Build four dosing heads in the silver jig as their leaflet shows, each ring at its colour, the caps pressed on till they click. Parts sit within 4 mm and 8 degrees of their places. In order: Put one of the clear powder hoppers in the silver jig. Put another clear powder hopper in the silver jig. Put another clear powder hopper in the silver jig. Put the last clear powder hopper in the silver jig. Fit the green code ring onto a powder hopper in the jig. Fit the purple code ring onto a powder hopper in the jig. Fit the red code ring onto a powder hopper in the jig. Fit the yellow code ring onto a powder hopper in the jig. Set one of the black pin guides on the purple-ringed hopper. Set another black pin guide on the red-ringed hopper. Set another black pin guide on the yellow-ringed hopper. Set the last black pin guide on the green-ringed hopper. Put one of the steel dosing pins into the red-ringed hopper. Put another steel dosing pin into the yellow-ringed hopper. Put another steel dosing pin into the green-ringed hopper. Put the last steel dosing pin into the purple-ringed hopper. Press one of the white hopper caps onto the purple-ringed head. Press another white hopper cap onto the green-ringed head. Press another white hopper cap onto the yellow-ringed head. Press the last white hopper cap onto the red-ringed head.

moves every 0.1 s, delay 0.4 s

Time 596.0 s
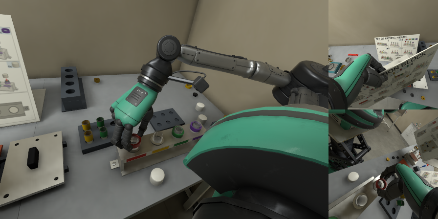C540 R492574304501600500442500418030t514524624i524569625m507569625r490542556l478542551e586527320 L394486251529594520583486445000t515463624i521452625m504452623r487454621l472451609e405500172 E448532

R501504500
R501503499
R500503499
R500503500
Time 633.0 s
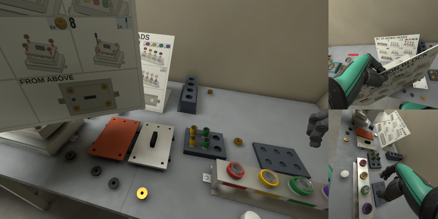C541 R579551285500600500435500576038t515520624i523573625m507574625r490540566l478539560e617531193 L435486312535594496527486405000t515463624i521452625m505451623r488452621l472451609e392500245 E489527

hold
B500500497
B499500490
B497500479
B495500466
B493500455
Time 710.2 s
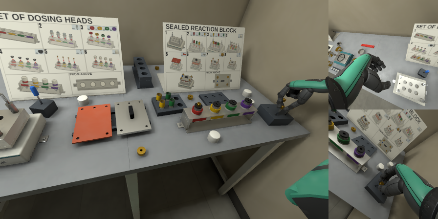C542 R620576351500600500460500592006t515536625i524557626m506557626r490540561l479540555e622519248 L356513300535593512581477446044t515483624i521424625m504424625r488424622l472422610e384510215 E474530

R500478499
R500475499
R497471500
R491466500
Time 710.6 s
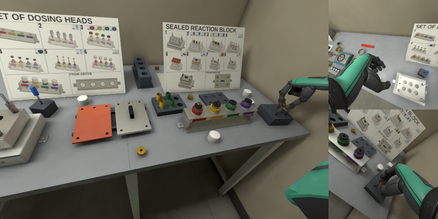C542 R620573351500600500460500592006t515536625i524557626m506557626r490541559l478541553e622519247 L356513300534593512581477446044t515483624i521424625m504424625r488424622l472422610e384510215 E474530

R479465499
R465468497
R454474496
R448480496t500508497r500501499
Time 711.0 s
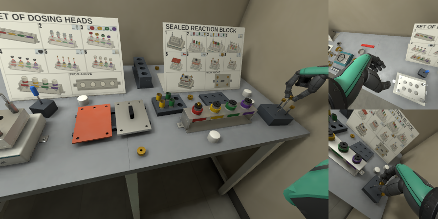C542 R619562351500600500460500592006t515536625i524557626m506557626r490542559l478541553e622517247 L356513300534593512581477446044t515483624i521424625m504424625r488424622l472422610e384510215 E474530

R446486496m500496498l500500499
R445490497t500509497i499496498m500495498r500501498
R445492496e496489506
R444494496l500501499
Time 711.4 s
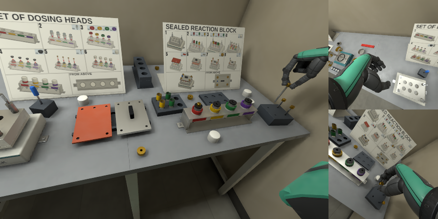C542 R604550350501600500461500592006t515536625i524557626m506557626r490542559l478541553e621514246 L356513300534593512581477446044t515483624i521424625m504424625r488424622l472422610e384510215 E474530

R444495496
R444496497
R449497497
R456498497
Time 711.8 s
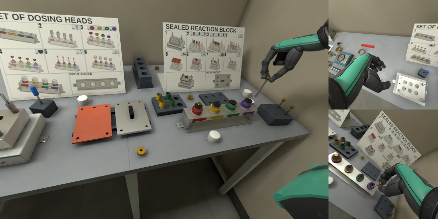C542 R582546348501600500460500592006t515536624i524557625m507557626r490543557l478541552e619510247 L356513300534593512581477446044t515483624i521424625m504424625r488424622l472422610e384510215 E474530

R466500497
R477502498
R487503499
hold
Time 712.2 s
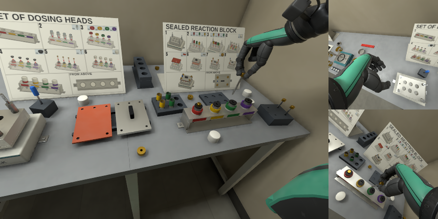C542 R561545347501600500460500592006t515536624i524557625m507557626r490543557l478542551e618507254 L356513300534593512581477446044t515483624i521424625m504424625r488424622l472422610e384510215 E474530

hold
hold
R500502497501501499500
R499505495502501498500
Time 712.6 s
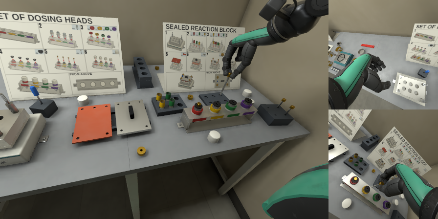C542 R552546346501600500460500592006t515536624i524557625m507557626r490543557l478542551e617507260 L356513300534593512581477446044t515483624i521424625m504424625r488424622l472422610e384510215 E474530

R498509493503500498500
R498511494503500498500
R499512496
R500512499
R500512500
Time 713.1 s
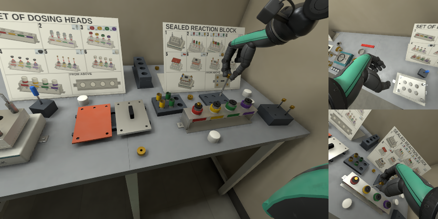C542 R552547345502600501461500592006t515536624i524557625m507557626r490543557l478542551e617506259 L356513300535593512581477446044t515483624i521424625m504424625r488424622l472422610e384510215 E474530

R500512500
R500515500
R500518500
R500521500e498496500
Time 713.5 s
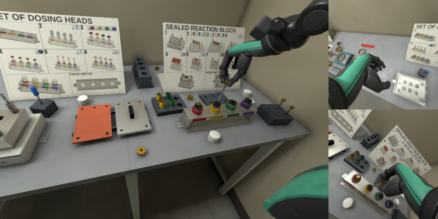C542 R551552344503600504461498592006t515536624i524557625m507557626r490543557l478542551e617505257 L356513300535593512581477446044t515483624i521424625m504424625r488424622l472422610e384510215 E474530

R500522500e498496501
R500522500
R500520500
R501517499
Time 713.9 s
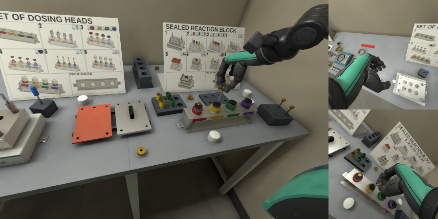C542 R551558344503600504461498592006t515536624i524557625m507557626r490543557l478542551e617506257 L356513300535593512581477446044t515483624i521424625m504424625r488424622l472422610e384510215 E474530

R500513499
R500508500
R500504500
R500501500
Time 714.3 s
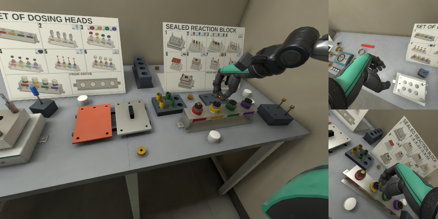C542 R551566344503600504461498592006t515536624i524557625m507557626r490543557l478542551e616505258 L356513300535593512581477446044t515483624i521424625m504424625r488424622l472422610e384510215 E474530

hold
hold
Rt500504499i500498500m500497499
Rt499500500i500499500m500499500
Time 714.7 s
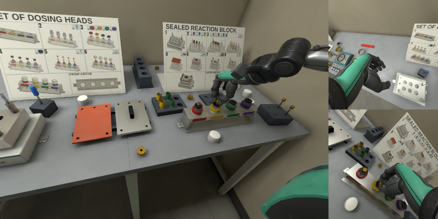C542 R551570344503600504461498592006t515536624i524557625m507557626r490543557l478542551e616505258 L356513300535593512581477446044t515483624i521424625m504424625r488424622l472422610e384510215 E474530

Rt500499500i500501500m500501500
Rt500499500i500502500m500502500
Rt500498500i500503500m500503500
Rt500497500i500503500m500503500
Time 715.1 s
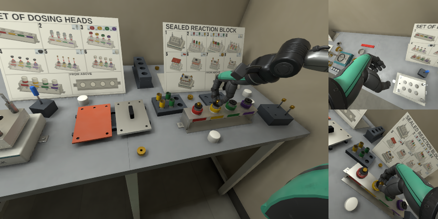C542 R551571344503600504461498592006t515536624i524557626m507558626r490543557l478542551e616505258 L356513300535593512581477446044t515483624i521424625m504424625r488424622l472422610e384510215 E474530

Rt500493500i500508500m500508500r500500502l501498502
Rr501497504l500499503
Ri499505500m500504500r500498506l501498505
Rr500500504l500499503
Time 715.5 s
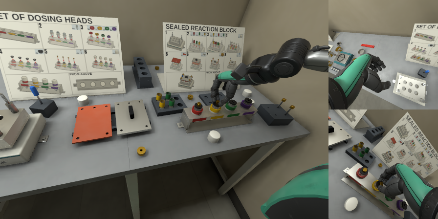C542 R551570344503600504461498592011t515533625i524559626m507560626r490543557l478542551e616505258 L356513300535593512581477446044t515483624i521424625m504424625r488424622l472422610e384510215 E474530

Rm500500499r500500504
Rr500500502l500500502
Rr500500502
Rr500500502
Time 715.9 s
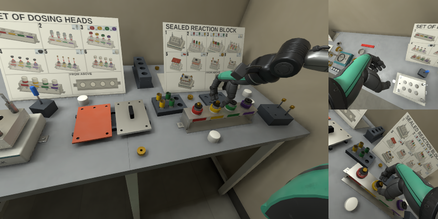C542 R551570344503600504461498592024t515527625i524567626m507567626r490540562l478540555e616505258 L356513300535593512581477446044t515483624i521424625m504424625r488424622l472422610e384510215 E474530

Rl501500502
hold
R500498500
R500495500
R500491500
R500488499
R506487501500501500500
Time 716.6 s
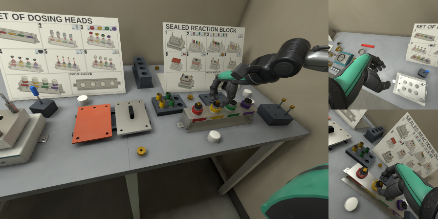C542 R551570344503600504461498592025t515527625i523567626m507567625r490540566l479540559e616505258 L356513300535593512581477446044t515483624i521424625m504424625r488424622l472422610e384510215 E474530

R515489503500504500500
R528492507500509500500
R540495510500513500500
R548498512499515501500
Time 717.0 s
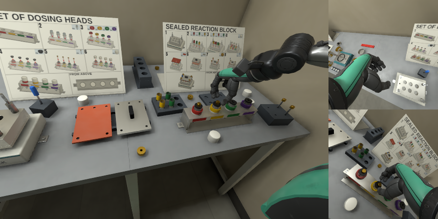C542 R551568344503600504461498592025t515527625i523567626m507567625r490540566l479540559e616505258 L356513300535593512581477446044t515483624i521424625m504424625r488424622l472422610e384510215 E474530

R552500513499515501500
R554500513500515501500
R554501513500515500500
R554502513500516500500
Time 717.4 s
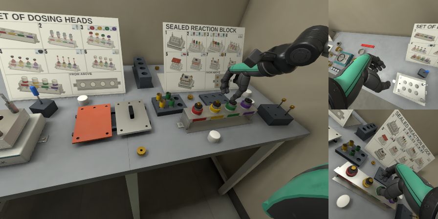C542 R561564346504600503471498596025t515527625i523567626m507567625r490540566l479540559e616503253 L356513300535593512581477446044t515483624i521424625m504424625r488424622l472422610e384510215 E474530

R553502514500516500500
R553502514500516501500
R553503513500515501500
R553504513500515500500
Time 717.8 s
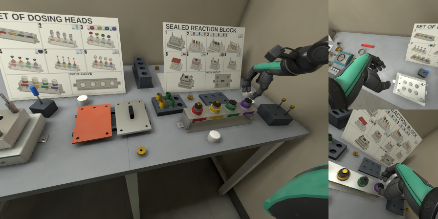C542 R582564352502600502492498600025t515527625i523567626m507567625r490540566l479540559e616501249 L356513300535593512581477446044t515483624i521424625m504424625r488424622l472422610e384510215 E474530

R553505513500516500500
R548506512500516500500
R541507510500516500500
R531507507500514500500
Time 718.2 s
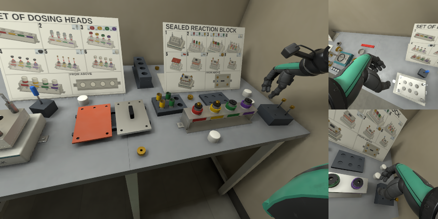C542 R604565357501600501514499599025t515527625i523567626m507567625r490540566l479540559e616502250 L356513300535593512581477446044t515483624i521424625m504424625r488424622l472422610e384510215 E474530

R521507505500511500500
R511506503500507500500
hold
hold
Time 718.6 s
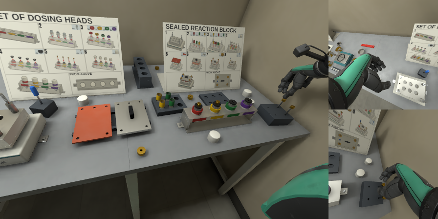C542 R623568362500600501535499594025t515527625i523567626m507567625r490540566l479540559e616504255 L356513300535593512581477446044t515483624i521424625m504424625r488424622l472422610e384510215 E474530

hold
hold
hold
R500501500
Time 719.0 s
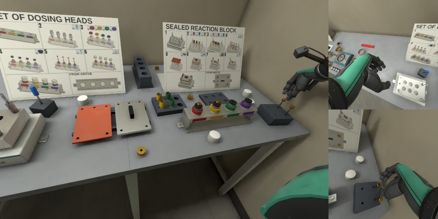C542 R629570364500600500545500589025t515527625i523567626m507567625r490540566l479540559e616505258 L356513300535593512581477446044t515483624i521424625m504424625r488424622l472422610e384510215 E474530

R500503500
R500508500
R499511499
R499512499
R500510500
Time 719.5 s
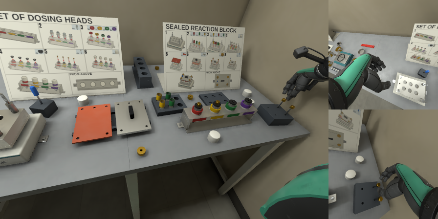C542 R629570364500600500545500589025t515527625i523567626m507567625r490540566l479540559e616505258 L356513300535593512581477446044t515483624i521424625m504424625r488424622l472422610e384510215 E474530

hold
hold
hold
R500500499t500506500i500495500m500495500
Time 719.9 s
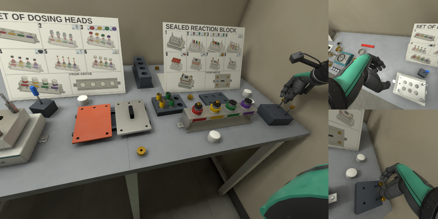C542 R629575364500600500545500589025t515527625i523567626m507567625r490540566l479540559e616506259 L356513300535593512581477446044t515483624i521424625m504424625r488424622l472422610e384510215 E474530

hold
R500500500t500506500i500494500m500495500
Rt500505500i500494500m500495500
Rt500505500i500494500m500495500
Rt500505500i500494500m500495500
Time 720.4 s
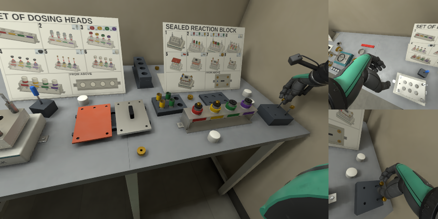C542 R629576364500600500545500589020t515530625i523564626m507565625r490540566l479540559e616506259 L356513300535593512581477446044t515483624i521424625m504424625r488424622l472422610e384510215 E474530

Rt500500499i500494500m499500500
Rt501505498i500498499m499498499
Rt501510497i499497498m500496498r500500497l500500498
Rt501509498i499499499m500497499
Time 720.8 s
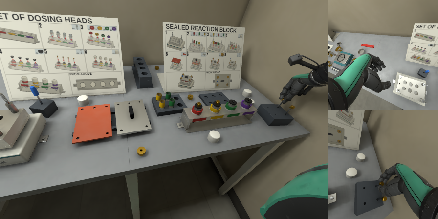C542 R629576364500600500545500589008t515535625i524558626m507559625r490540566l479540559e616506259 L356513300535593512581477446044t515483624i521424625m504424625r488424622l472422610e384510215 E474530

Rt501507498i499498499r500500497l500500497
Rr500500497
Ri499496498m500496498r500500497l501501498
Rr500500497l501501498
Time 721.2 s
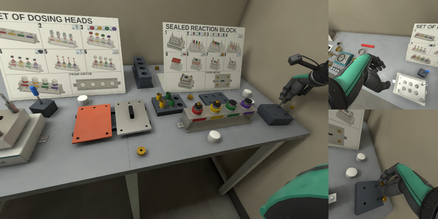C542 R629576364500600500545500589006t515536624i524556626m506559625r490540564l479540558e616506259 L356513300535593512581477446044t515483624i521424625m504424625r488424622l472422610e384510215 E474530

hold
R500499500r500501498l500500498
R500495500
R500491500t500507498
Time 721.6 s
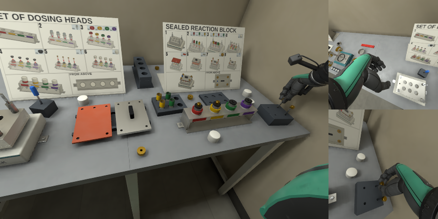C542 R629576364500600500545500589006t515537624i524556625m506558625r490540561l479540555e616506259 L356513300535593512581477446044t515483624i521424625m504424625r488424622l472422610e384510215 E474530

R500485499r499501499
R500481499l500501499
R500475499
R499472500t501508498r500501499
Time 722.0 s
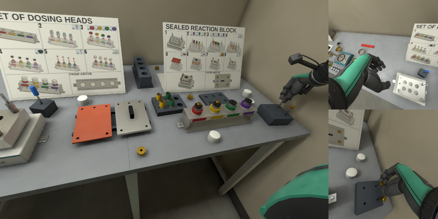C542 R629575364500600500545500589006t515536624i523556625m506558625r490541559l479540553e616506259 L356513300534593512581477446044t515483624i521424625m504424625r488424622l472422610e384510215 E474530

R490470498500497500500
R478470495500493500500m500496498
R464473492500489500500e497490488
R454477489500486500500m500495498r500500499l500500499e497491487
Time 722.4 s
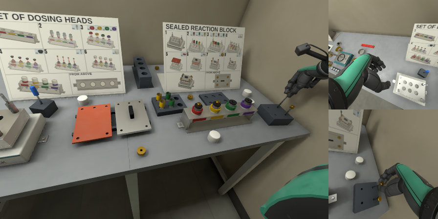C542 R629567364500600500545499589006t515536624i523556625m506558625r490542558l478541552e616505258 L356513300534593512581477446044t515483624i521424625m504424625r488424622l472422610e384510215 E474530

R448481488499483500500t501509497e499494488
R445484488499483501500
R445486488500483501500r500501499
R445488488500483501500
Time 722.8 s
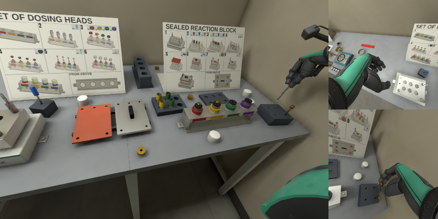C542 R619556361501600501535499594006t515537624i523556625m506559625r490543557l478541552e615502254 L356513300534593512581477446044t515483624i521424625m504424625r488424622l472422610e384510215 E474530

R445489488500483501500
R445490488500483501500
R451492489500483501500
R459494491500484500500
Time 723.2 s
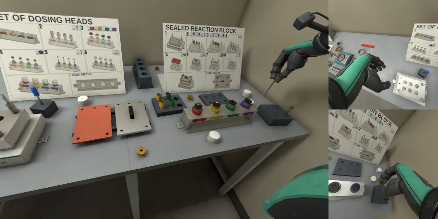C542 R597550356501600501512499599005t515537624i524556625m507559625r490543556l478541551e615500250 L356513300535593512581477446044t515483624i521424625m504424625r488424622l472422610e384510215 E474530

R471498494500487500500
R481502496500490501500
R491502498500494501500
hold
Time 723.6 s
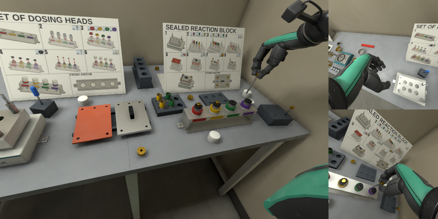C542 R576546352500600501489499599005t515537624i524556625m507559625r490543556l478541551e616502250 L356513300535593512581477446044t515483624i521424625m504424625r488424622l472422610e384510215 E474530

hold
hold
R498502498
R497505496500500499500
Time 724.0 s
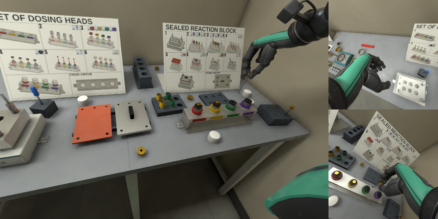C542 R569546350500600501477499597005t515537624i524556625m507559625r490543556l478541551e617504252 L356513300534593512581477446044t515483624i521424625m504424625r488424622l472422610e384510215 E474530

R496509495e497494496
R496511496501500498500e497494496
R497512497
R499511499t500508498
R500512500
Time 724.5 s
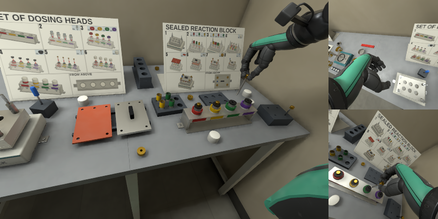C542 R568548349501600501477499597005t515537624i524556625m507559625r490543556l478541551e617504252 L356513300534593512581477446044t515483624i521424625m504424625r488424622l472422610e384510215 E474530

R500513500
R500515500
R500518500
R500520500
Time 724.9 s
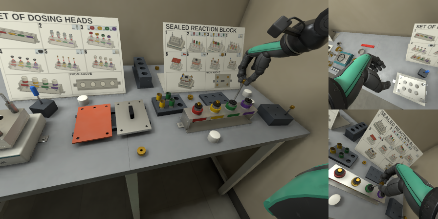C542 R568552348502600502477499597006t515537624i524556625m507559625r490543556l478541551e616502251 L356513300535593512581477446044t515483624i521424625m504424625r488424622l472422610e384510215 E474530

R500522500
R501522500
R500521499
R500517499
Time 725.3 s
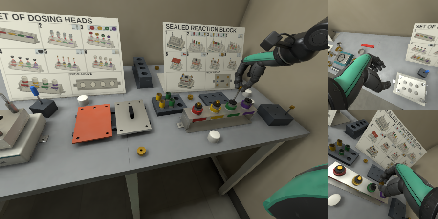C542 R568559348502600501477499597006t514537625i524556625m507559625r490543556l478541551e616503251 L356513300535593512581477446044t515483624i521424625m504424625r488424622l472422610e384510215 E474530

R500512500
R500507500
R500504500
hold
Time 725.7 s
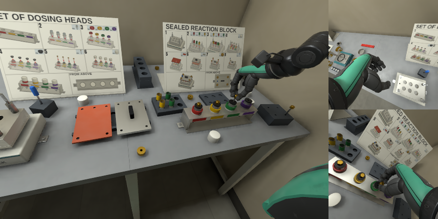C542 R568568348502600501477499597006t514537625i524556625m507559625r490543556l478541551e616503253 L356513300535593512581477446044t515483624i521424625m504424625r488424622l472422610e384510215 E474530

hold
hold
Rt500504499i500498500m500497499
Rt500501500i500499500m500499500
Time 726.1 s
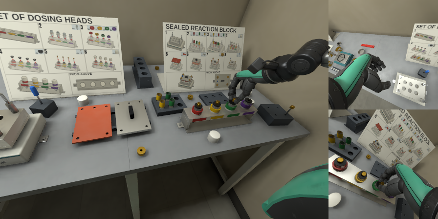C542 R568571348502600502477499597006t514537625i524556625m507559625r490543556l478541551e616503253 L356513300535593512581477446044t515483624i521424625m504424625r488424622l472422610e384510215 E474530

Rt500499500i500501500m500501500
Rt500499500i500502500m500502500
Rt500498500i500503500m500503500
Rt500497500i500503500m500503500
Rt500492500i500508500m500507500r500498503l500499501
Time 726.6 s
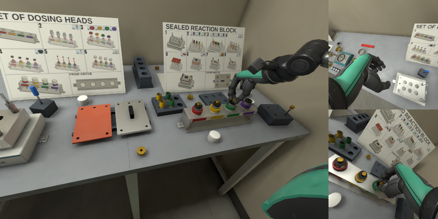C542 R568571348502600502477499597007t514536625i524556626m507559625r490543556l478541551e616503253 L356513300535593512581477446044t515483624i521424625m504424625r488424622l472422610e384510215 E474530

Rm500505500r500499503l501498505
Rt501495500r500498506l500499504
Ri500502500r500500504
Rr500500502l500500502
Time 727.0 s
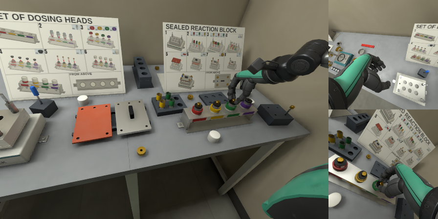C542 R568571348502600502477499597012t514534625i524559625m507562626r490543556l478541551e616503253 L356513300535593512581477446044t515483624i521424625m504424625r488424622l472422610e384510215 E474530

Rr500500502
hold
Rr500500502l501500502
Rr500500502
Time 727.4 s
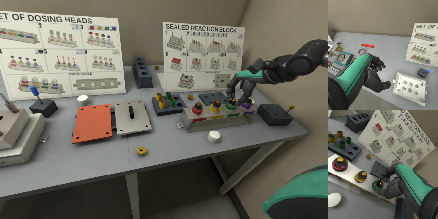C542 R568571348502600502477499597025t515527625i524566626m507567626r490541562l478540555e616503253 L356513300535593512581477446044t515483624i521424625m504424625r488424622l472422610e384510215 E474530

hold
R500498500r500499501l500500501
R500496500r500499501
R500492500l500499501
R500487499
R504484500
R510483500
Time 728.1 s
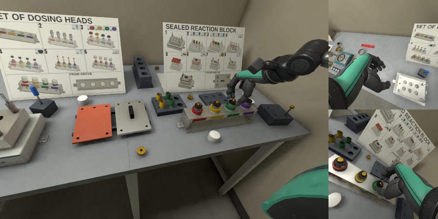C542 R568570348502600502477499597025t515527625i524567626m507567626r490541565l479540559e616503253 L356513300535593512581477446044t515483624i521424625m504424625r488424622l472422610e384510215 E474530

R522484501
R535489502
R546494503
R551499503499500501500
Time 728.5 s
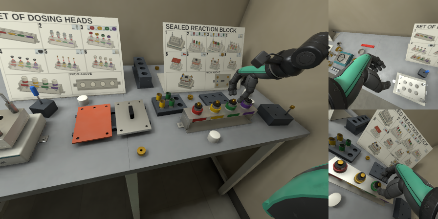C542 R568566348502600502477499597025t515527625i524567626m507567626r490540566l479539560e616503252 L356513300535593512581477446044t515483624i521424625m504424625r488424622l472422610e384510215 E474530

R553502503
R553504503
R553505503
R552506503
